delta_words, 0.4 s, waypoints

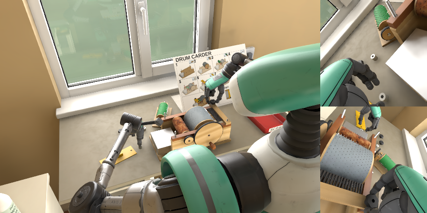R 211 669 932, 1 100 0, -100 1 -6, 13, tips 13 27 125, 16 65 126, 7 45 71, -10 41 64, -22 41 57. L -128 759 785, -2 100 -1, 5 -1 -100, 30, tips 15 -25 124, 23 -69 125, 6 -69 125, -10 -40 66, -21 -39 60. Base. Camera 1655, -3 59 80, 100 5 0

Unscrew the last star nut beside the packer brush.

R right 1 cw 1 close 13t500508498i502492498m500500499r500500499l501500499 L right 0 close 1t499501500i500500500m500500500r500500500l500500500 B500500500
